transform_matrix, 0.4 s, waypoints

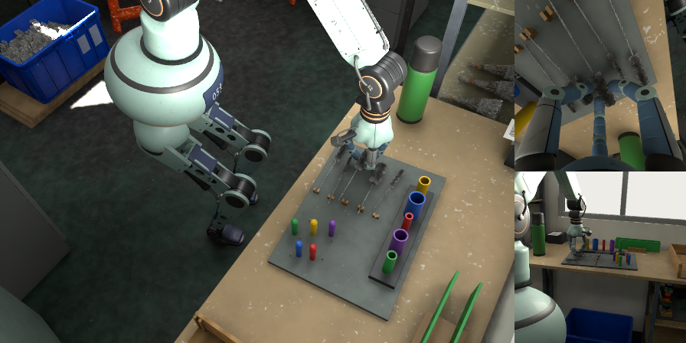R 493 -206 45, 1 -1 -100, -24 97 -1, 22, tips 0 -19 146, 18 11 146, -15 7 145. Base. Camera 498 -890 905, -23 55 -80, 96 28 -8
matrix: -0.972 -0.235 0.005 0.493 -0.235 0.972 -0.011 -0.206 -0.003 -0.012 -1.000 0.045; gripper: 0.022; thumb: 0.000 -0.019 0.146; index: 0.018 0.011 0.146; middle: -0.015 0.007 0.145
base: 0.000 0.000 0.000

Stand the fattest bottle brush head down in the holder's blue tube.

matrix: -0.961 -0.277 0.006 0.505 -0.277 0.961 -0.011 -0.180 -0.003 -0.012 -1.000 0.029; gripper: 0.008; thumb: 0.000 -0.012 0.143; index: 0.007 0.004 0.141; middle: -0.007 0.005 0.142
